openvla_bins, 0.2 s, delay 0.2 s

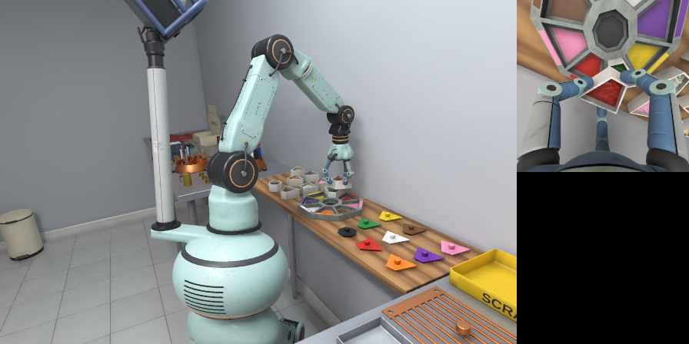R 317 32 1250, 8 95 31, -43 -24 87, 52, tips 0 -24 145, 34 17 146, -35 18 147. Camera 512, -9 -95 -29

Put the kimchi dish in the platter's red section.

130 132 126 128 128 128 67 128 128 128 127 128 128 128 128 128
